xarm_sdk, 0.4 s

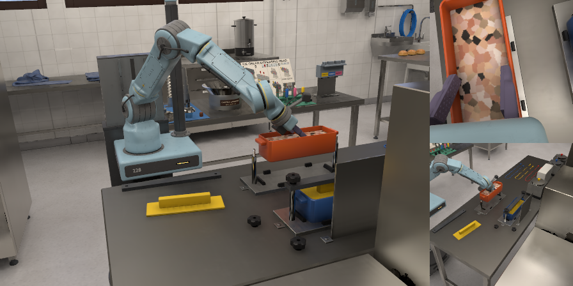R 558 434 164, 2 72 -69, 100 -1 1, 59. Base. Camera 1532 -162 533, -90 29 -33, 32 95 -4
arm.set_servo_cartesian([557.9, 433.6, 164.1, 178.8, -46.1, 90.3])
arm.set_gripper_position(691)
base.move(0.0, 0.0, 0.0)

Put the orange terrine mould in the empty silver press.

arm.set_servo_cartesian([557.7, 430.5, 135.9, 180.3, -46.6, 89.3])
arm.set_gripper_position(850)
